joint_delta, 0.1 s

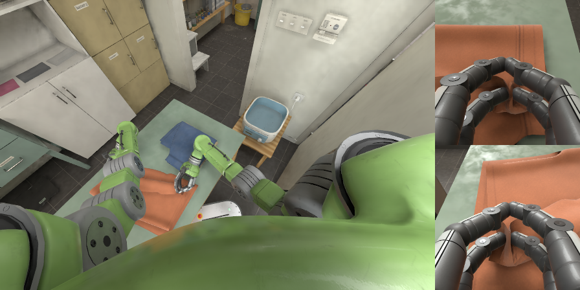R joints -29 -8 49 33 100 -123 19, 261 140 54, -67 57 -47, 65 76 0, 0, tips 18 -2 147, 18 7 148, -18 9 147, -18 -9 146. L joints 17 32 12 27 86 132 -14, 412 482 53, -63 54 -56, 65 76 0, 0, tips 18 2 147, 18 -7 148, -18 -4 146, -18 12 146. Torso joints 777. Base. Head -12 63. Camera 96 -11 804, 44 -9 -89, -20 -98 0

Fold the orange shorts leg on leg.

R500498502501500499501500t500530480i500456466m500459471r500539472 L499504496499502499503501t500471480i500542468m500537473r500462475 B500500500
